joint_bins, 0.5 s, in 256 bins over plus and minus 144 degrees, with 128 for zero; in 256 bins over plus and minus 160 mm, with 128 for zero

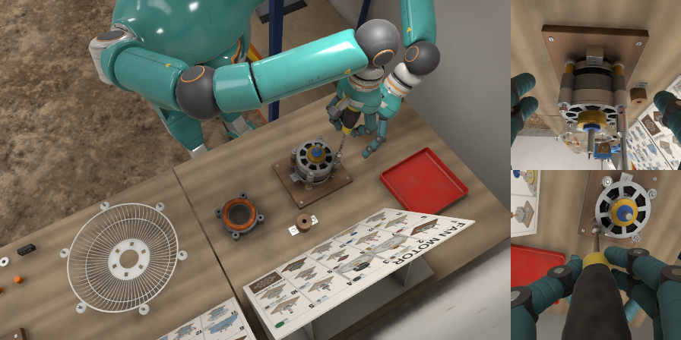R joints 135 29 -75 57 106 -103 -123, 554 38 254, 0 1 -100, -100 -6 0, 15, tips 0 -17 145, 12 15 145, -12 16 146. L joints 123 70 -98 91 -41 62 19, 533 112 125, -12 -56 -82, 97 -23 1, 105, tips 0 61 146, 12 -60 147, -12 -61 147. Torso joints 387. Base. Camera 777 -405 930, -37 29 -88, 66 75 -3

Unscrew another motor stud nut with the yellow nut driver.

130 128 123 127 132 130 184 1 128 128 128 128 128 128 128 128 128 128 128 128 128 128 128 128 213 128 128 128 128 128 128 128 128 128 128 128 128 128
